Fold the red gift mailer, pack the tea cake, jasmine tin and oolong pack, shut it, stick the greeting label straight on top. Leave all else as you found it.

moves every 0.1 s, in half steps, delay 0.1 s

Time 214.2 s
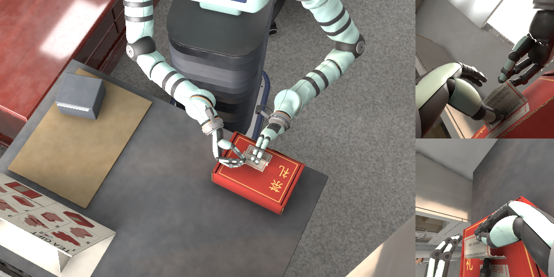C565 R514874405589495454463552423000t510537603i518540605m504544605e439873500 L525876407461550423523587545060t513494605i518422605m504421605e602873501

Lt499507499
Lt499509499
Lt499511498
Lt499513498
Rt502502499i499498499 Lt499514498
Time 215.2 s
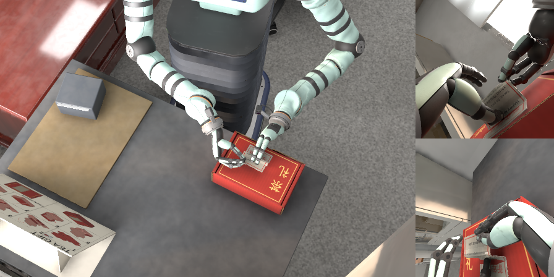C565 R514874405589495454463553423000t510536603i518541605m504545605e439873500 L525876407461550423523587545061t513495605i518422605m504421605e602873501

Rt501493501i501508501m500506500 Lt499519497
Rt502488501i501513500m500511499 Lt499519496
Rt502490501i500512500m500512499 Lt499520496
Rt502493501m500510500
Rm500506500 Lt499520495
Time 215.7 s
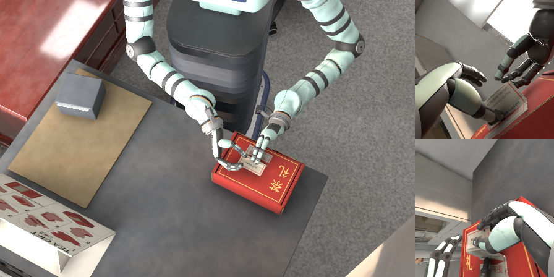C565 R514874405589495454463553423018t511525604i519553605m503557604e439873500 L525876407461550423523587545061t513495605i518422605m504421605e602873501

Rt501498500
Rm500501500
R496496494m500499500 Lt500519495
R493496486m500497500 Lt500518496
R489496481 Lt500516496
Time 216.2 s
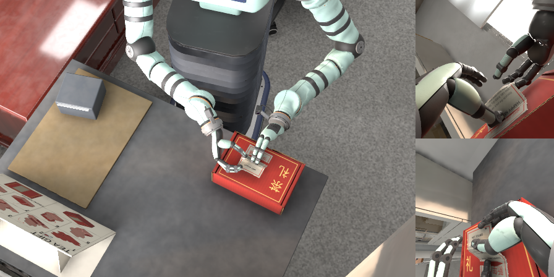C565 R514874404589495454463553423023t513523604i518556605m503561605e439873500 L525876407461550423523587544062t513496604i518422605m504421605e602873501

R487496479m500497500
R487496475m500497501
R485494473i499502501 Lt500516497
R487496481500502500500m501500501
R490496494
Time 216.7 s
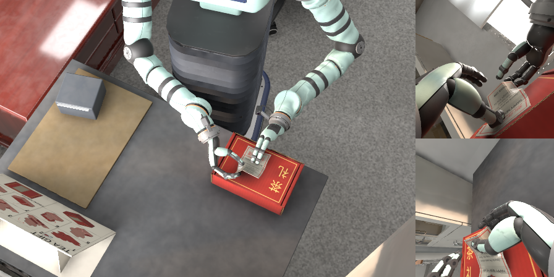C565 R511874398589495454463553423020t513523604i518556605m503554605e438869495 L525876406461550423522587545062t515496603i518422605m504421605e601873501

Rm501503501
Rm500502500
hold
Lt499516497
R502498500
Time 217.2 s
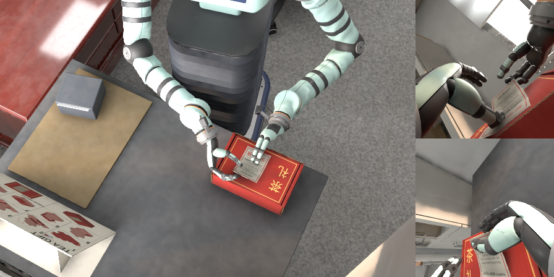C565 R510873398588495453463553424021t513523604i517557606m504557605e438869495 L525876407461550423523587545062t514496603i518422605m504421605e601873501

hold
hold
hold
L498488500t498516497
R502498504e494496496 L496472496
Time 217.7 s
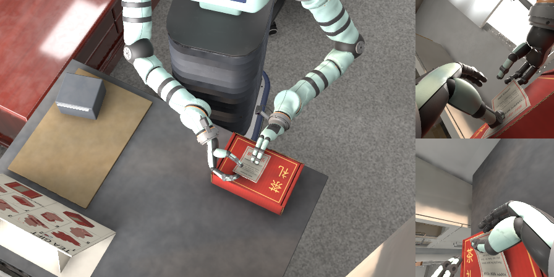C565 R511874397588495453463553424021t513523604i517557606m504557605e438869495 L525876407461550423523587545063t514497603i518422605m504421605e601873501

R504496510e496500500 L489468475504496498500
R505494516 L484474457510490495500t500500501
R505496518 L490498463514486493500t500492503
R505496516 L497522478514488493500t501490504e492490468
R503496512 L500524492508492494500e493498486
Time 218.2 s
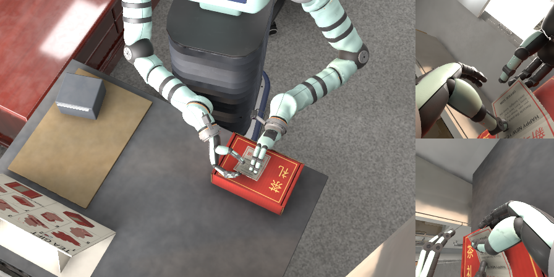C565 R512873400588495453462553424021t513523604i517557606m504557605e438870496 L523873398468558425522582553072t512506603i518422605m504421605e602868489

L500516500t500495501
L500510502
L498504498t500503500
L498490496t500506500
R500498502 L498478496t500507500
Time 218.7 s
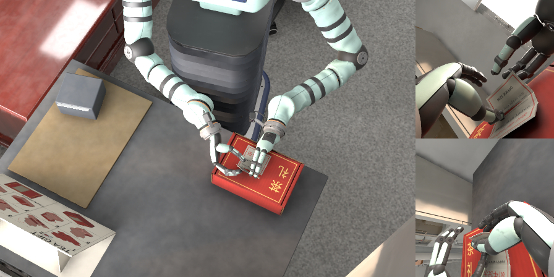C565 R513873401588495453463553424021t513523604i517557606m504557605e438871497 L524876398471560426522580556061t513495605i518422605m504421605e601868487

R502496506 L492472492
R502496510 L491476488t500501500
R502496510 L493498490
R502498508 L494518494t500499500
L496522500
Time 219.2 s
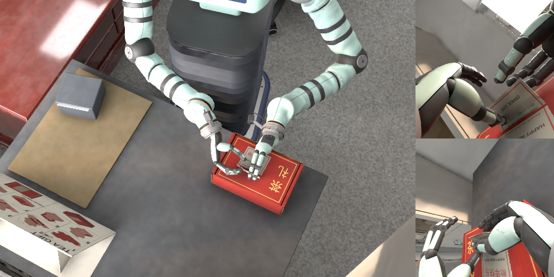C565 R513873402588495453463553424021t513523604i517557606m504557605e438872498 L522873394471560425522580556067t513501605i518422605m504421605e600867484

L498516502
L498512502
L498508498t500505499
R498492498 Lt500508499
R498486498 Lt500510499
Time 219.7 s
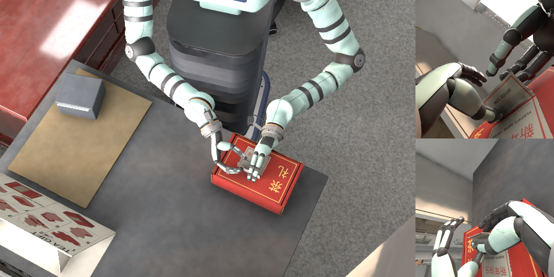C565 R513873403588495453463553424021t513523604i517557606m504557605e439872498 L522876395471560426522580556059t513493605i518422605m504421605e599869485

R498484500 Lt500512499
R498482500 Lt500513499
R498480500 Lt500514498
R500480500 Lt500515498
R500486500 Lt501516498
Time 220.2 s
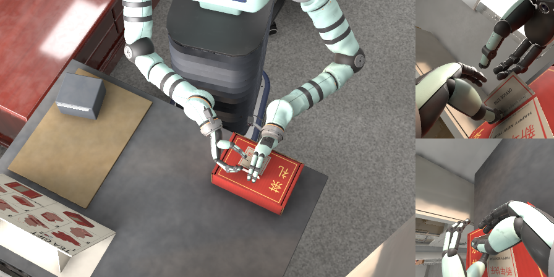C565 R513869402588495453463553424021t513523604i517557606m504557605e438871497 L522876395471560426522580556060t513494605i518422605m504421605e599869485

Lt501517498
Lt501518497
R498498502 Lt501519497
R496496502t500497501i500503500m500503500 Lt501520496
R490486502t500491501i500508500m500508500 Lt501520496
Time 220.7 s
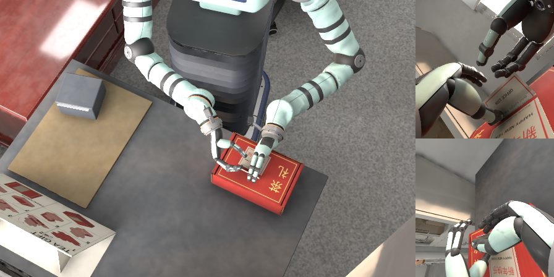C565 R513868402588495453463553424021t513523604i517557606m504557605e438871497 L522876394471560426522580556061t513495605i518422605m504421605e599869485

R482476505t500489500i500511500m500511500 L498506500t501521496
R463474516e460500504 L494494502502504500500e509488488
R447474527 L490484500504508500500
R436470541 L484484493t501517495
R433468551 L480490491
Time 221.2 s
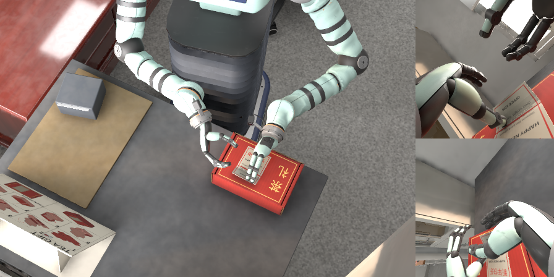C565 R504862406588495453462553424043t512512604i517568606m504568605e430871498 L521874394469562428524579557071t512505604i518422605m504421605e600866482

R433466555e450516546 L480502497t503507497
R433466555 L486512501t504502498
R433468555 L492516502t505500499
R438470549 L494518500
R461482528
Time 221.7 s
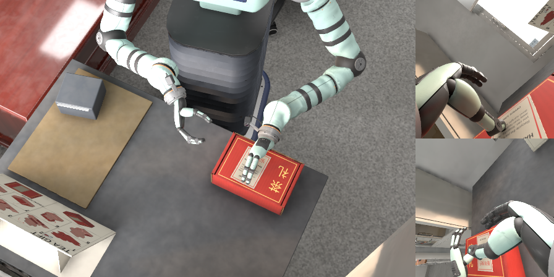C565 R486854421588496453462553424044t513511604i517568606m504568605e415874510 L518874393469562428525579557071t510505602i518422605m504421605e598866480

R486494507 Lt505507499
R498498500 L494498496t506508499
L492486496t506509499
L484486491
L481490489
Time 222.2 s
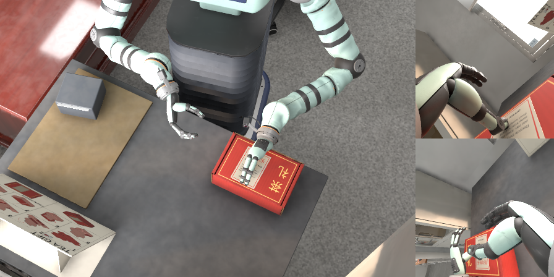C565 R483853423588495453462553424044t513511604i517568606m504568605e411874513 L517874392469562428525578557074t515508601i518422605m504421605e598866479

L484500493
L492510500t500501499
L498514502t499501499
L498516500t499502499
L498514496
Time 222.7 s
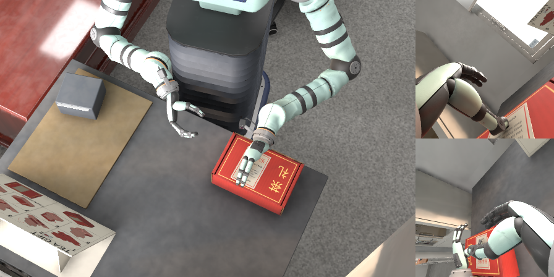C565 R483852424588495453463553424044t513511604i517568606m504568605e411874513 L514874391468562428524579557072t515506601i518422605m504421605e595867478

Lt499505499
L498510494498500500500
L498508496t498508499
hold
Lt498509499
Lt498509499
hold
R498498498 Lt497509498
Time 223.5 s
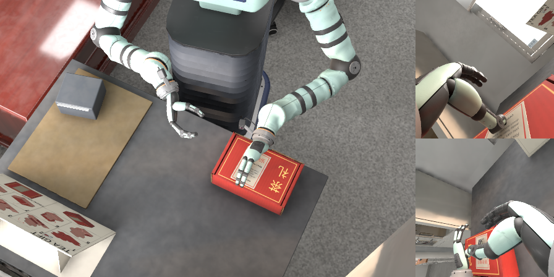C565 R482852424588495453463553424044t513511604i517568606m504568605e411874513 L514875391468562428525578557068t513502601i518422605m504421605e594868478

R498498496
hold
hold
hold
L502494498
L506484506498500500500e514490499
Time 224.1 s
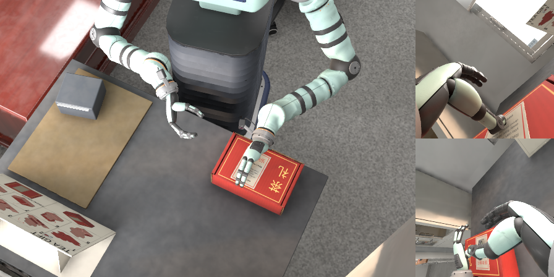C565 R482852423588495453463553424044t513511604i517568606m504568605e410874513 L514875391469562429525578557068t513502601i518422605m504421605e594868478

L518478533500504498500
L531480562504508498500t499503500
L538492578t501493504
L536506576t502490504e543494560
L523516551t502491504e524500545
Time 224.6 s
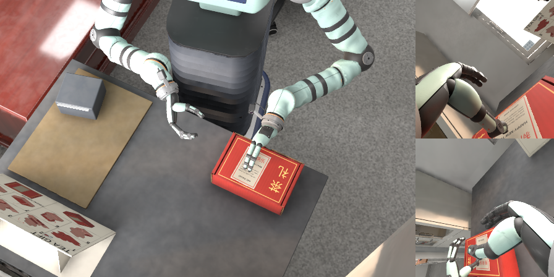C565 R482852423588495453463553424044t513511604i517568606m504568605e410874513 L521872404467564431527577558074t511508602i518422605m504421605e604864484

L511520525t501494502e507508528
L504518508e499510516
L500512504e498508508
L498510502e496506504
L498504498t500505499e496504500
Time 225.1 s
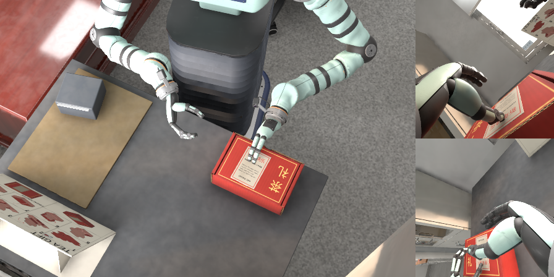C565 R482852423588495453463553424044t513511604i517568606m504568605e410874513 L523876409467564431527577558061t512495605i518422605m504421605e608864492

L498490498t501508499e500498496
L500480500t501508499e504492494
L505480512t501506499e510492504
L509490522t500501500e511496515
L507504518t500499500e505504516
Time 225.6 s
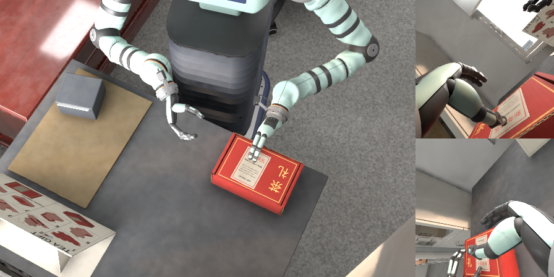C565 R482853422588495453463553424044t513511604i517568606m504568605e410874513 L524874410467564431527577558068t513502604i518422605m504421605e609863492

L504514508e497508512
L500514502t500498500e494508508
L498510502e494508506
L498508500e494508502
L498506498t500503500e496506500
